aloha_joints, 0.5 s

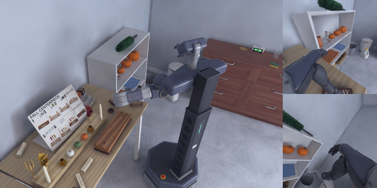R joints 46 31 -15 120 28 -71 -4, 526 -375 305, 66 -6 -75, 73 -16 66, 70, tips 15 4 125, 24 89 125, 6 90 125, -10 40 66, -21 39 60. L joints 77 88 -129 115 -11 -8 127, 430 188 78, 10 -54 -83, -99 4 -14, 96, tips 15 23 117, 21 -117 117, 4 -117 119, -12 -118 115, -28 -115 95. Torso joints 545. Base. Camera -832 1119 1355, 61 -49 -63, -59 -81 6
[1.352, 1.544, -2.256, 2.002, -0.189, -0.143, 2.212, 1.00, 0.015, 0.023, 0.117, 0.021, -0.117, 0.117, 0.004, -0.117, 0.119, -0.012, -0.118, 0.115, -0.028, -0.115, 0.095, 0.811, 0.539, -0.253, 2.089, 0.488, -1.242, -0.063, 0.73, 0.015, 0.004, 0.125, 0.024, 0.089, 0.125, 0.006, 0.090, 0.125, -0.010, 0.040, 0.066, -0.021, 0.039, 0.060, 0.545, 0.000, 0.000, 0.000]

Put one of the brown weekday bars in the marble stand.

[1.439, 1.335, -2.342, 2.217, -0.229, -0.743, 2.234, 1.00, 0.015, 0.024, 0.117, 0.021, -0.116, 0.118, 0.004, -0.117, 0.119, -0.012, -0.118, 0.115, -0.028, -0.115, 0.095, 0.811, 0.539, -0.254, 2.088, 0.488, -1.242, -0.063, 0.73, 0.015, 0.004, 0.125, 0.024, 0.090, 0.125, 0.006, 0.090, 0.125, -0.010, 0.040, 0.066, -0.021, 0.039, 0.059, 0.545, 0.000, 0.000, 0.000]
